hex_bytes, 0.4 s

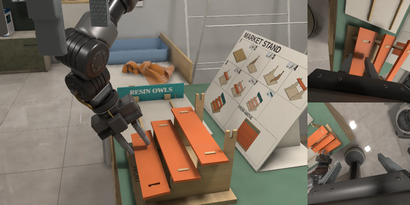R -70 53 288, 0 100 0, -15 0 -99, 110. L -40 405 620, 49 87 9, 85 -50 17, 36. Camera 473, 0 42 91, 100 0 0

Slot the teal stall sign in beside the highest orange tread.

8008008008008008000008017E07D5800800800AC8
